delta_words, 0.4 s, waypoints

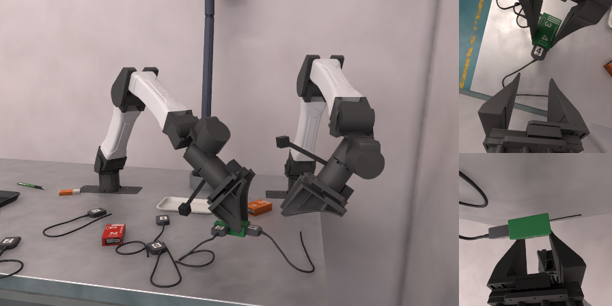R 26 352 782, 70 66 -29, 32 7 94, 44. L 123 306 771, -54 84 -6, 11 14 98, 56. Camera 411, 0 24 97, 100 -1 0

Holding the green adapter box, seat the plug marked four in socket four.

R right 8 down 40 near 8 tipaway 3 cw 1 tipright 2 close 10 L right 17 near 3 ccw 2
